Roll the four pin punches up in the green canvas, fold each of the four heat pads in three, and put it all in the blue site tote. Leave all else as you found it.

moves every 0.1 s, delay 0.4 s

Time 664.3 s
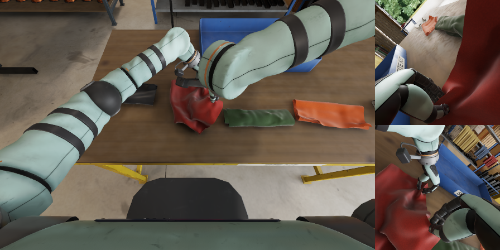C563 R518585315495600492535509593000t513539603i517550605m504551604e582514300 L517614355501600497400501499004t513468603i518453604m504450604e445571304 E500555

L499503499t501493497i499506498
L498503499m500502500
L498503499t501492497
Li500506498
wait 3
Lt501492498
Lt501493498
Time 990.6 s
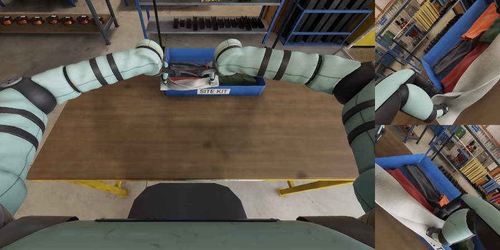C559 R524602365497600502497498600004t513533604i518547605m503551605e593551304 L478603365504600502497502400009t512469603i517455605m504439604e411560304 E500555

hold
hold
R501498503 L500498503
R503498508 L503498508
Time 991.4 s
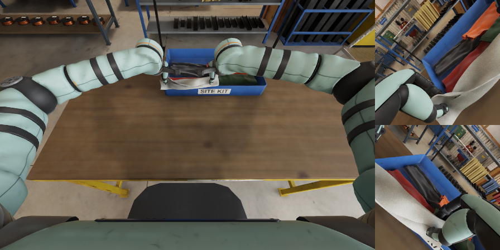C559 R524602366497600502497498600004t513533604i518547605m503551605e591551304 L478603366504600502498502400009t512469603i517455605m504439604e410560305 E500555

R504500517502499500500 L504499516502500499500
R504499517 L503500517
R502500517502500500500 L503500516502500500500
R502500517 L502500516502499500500
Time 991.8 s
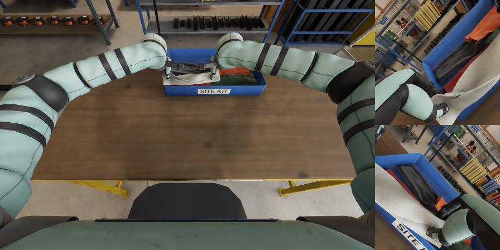C559 R525602374497600503497497600004t513533604i518547605m503551605e588552305 L480603374504600502499502400009t512469603i517455605m504439604e415560306 E500555

R501501517502500500500 L501501517503500500500
R500501517503500500500 L500501517503500500500
R500502517504500500500 L499502517503500500500
R500504518505500500500 L499504518504500500500
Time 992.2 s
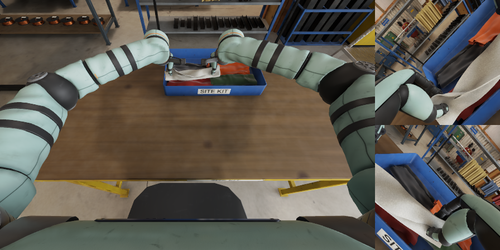C559 R527603382497600505496495600004t513533604i518547605m503551605e585553306 L482604382504600504499504400009t512469603i517455605m504439604e421560308 E500555

R499506518505500500500 L499505518505500500500
R500507517505500500500 L500506517505500500500
R500507515504500500500 L500508515505500500500
R500508513504500500500 L499509513504500500500
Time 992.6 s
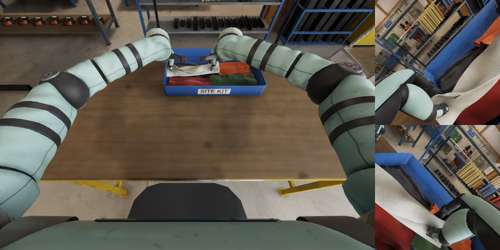C559 R527605391497600509496491600004t513533604i518547605m503551605e580555308 L482605391504600508499508400009t512469603i517455606m504439604e426561309 E500555

R500510510 L499510510503500500500
R499512507502500500500 L500511507503500500500
R500515505502501500500 L500515505
R500517504502500500500 L499517504502500500500
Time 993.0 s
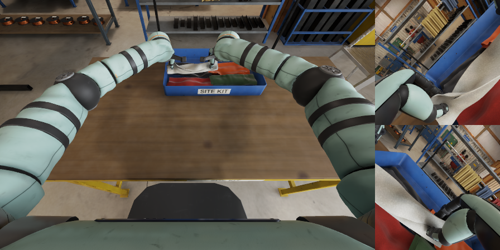C559 R527609399497599514496486599003t513533604i518547605m503551605e574558309 L482609399504599514499514401009t512469603i517455606m504439604e433562310 E500555

R500517502502500500500 L499517502
R500516499 L500516500
R500514493498500500500 L500514493498500500500
R500512487495500500500 L499512486495499500500
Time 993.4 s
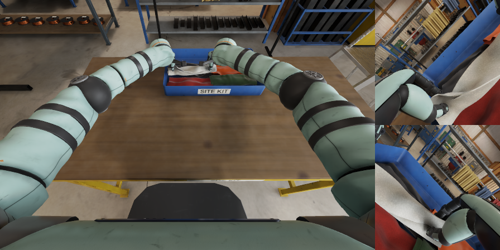C559 R527616403497599517496483598003t513533604i518547605m503551605e568561309 L482616403504599517499517401009t512469603i517455606m504439604e439564310 E500555

R500509483494500500500 L499509483494499500500
R500507482494500500500e506500499 L499507482494500500500
R500505483494500500500e505499500 L500505483494500500500
R500503485495500499500 L500503484495500500500
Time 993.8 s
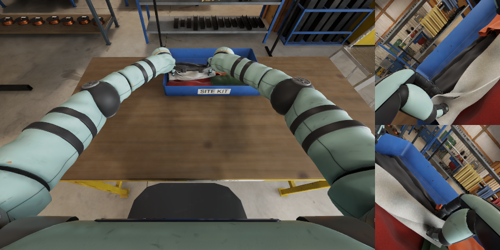C559 R527623402497599515496485599003t513533604i518547605m503551605e564565308 L482624402504599515499515401009t512469603i517455606m504439604e444567308 E500555

R500502488496500500500 L499502488496500500500
R500500491497500500500 L500500491497501500500
R500499495498500500500 L500499494498501500500
hold
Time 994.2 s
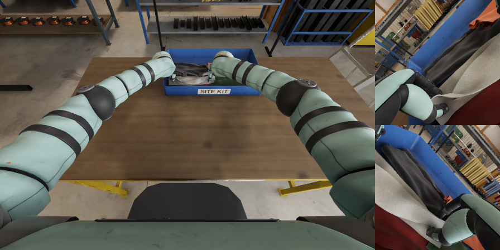C559 R527627395497600507496493600004t513533604i518547605m503551605e568566308 L482628395504600506499506400009t512469603i517455606m504439604e440570308 E500555

hold
hold
hold
hold
